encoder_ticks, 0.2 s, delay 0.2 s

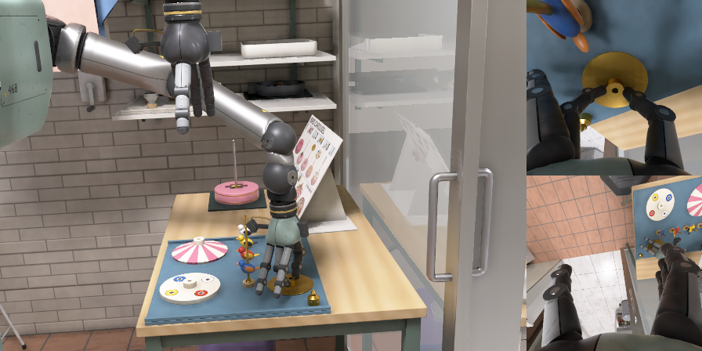R joints 138 30 -119 112 -72 37 77, 474 -154 443, 0 0 -100, 0 100 0, 126, tips 0 -75 145, 23 74 147, 0 74 147, -23 74 147. L joints 72 11 -101 51 -63 -7 11, 627 97 30, 7 -3 -100, 49 87 1, 23, tips 0 22 144, 23 -96 135, 0 -18 146, -23 -98 133. Torso joints 870. Base. Camera 634 -1063 591, -5 96 -27, 100 4 -4
3623,2391,691,3328,1226,2465,2928,126,0,-75,145,23,74,147,0,74,147,-23,74,147,2863,2168,902,2628,1326,1971,2174,23,0,22,144,23,-96,135,0,-18,146,-23,-98,133,870,0,0,2048

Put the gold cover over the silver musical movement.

3623,2391,692,3328,1226,2465,2928,126,0,-75,145,23,74,147,0,74,147,-23,74,147,2866,2172,905,2638,1321,1969,2178,8,0,12,141,23,-90,140,0,-5,141,-23,-89,140,870,0,0,2048
